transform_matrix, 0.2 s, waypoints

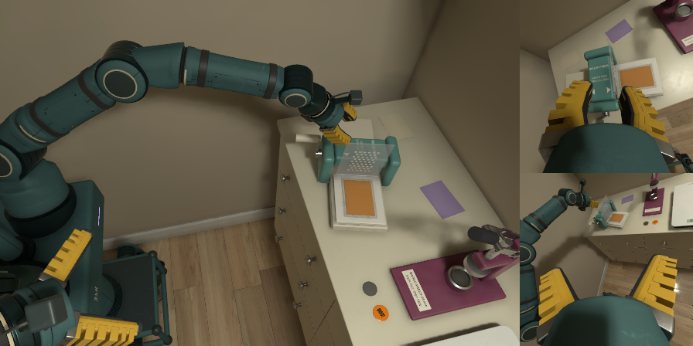R 361 -274 469, 71 47 -52, 35 -88 -32, 87. L 835 74 259, 68 -6 -73, -46 -82 -35, 39. Camera 507 -456 912, 12 56 -82, 98 -22 0
right matrix: 0.611 0.354 0.708 0.361 -0.038 -0.880 0.473 -0.274 0.791 -0.316 -0.524 0.469; gripper: 0.087
left matrix: 0.574 -0.456 0.680 0.835 -0.573 -0.817 -0.064 0.074 0.584 -0.353 -0.731 0.259; gripper: 0.039

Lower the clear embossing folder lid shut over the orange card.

left matrix: 0.574 -0.456 0.680 0.839 -0.573 -0.817 -0.064 0.074 0.585 -0.353 -0.730 0.251; gripper: 0.038
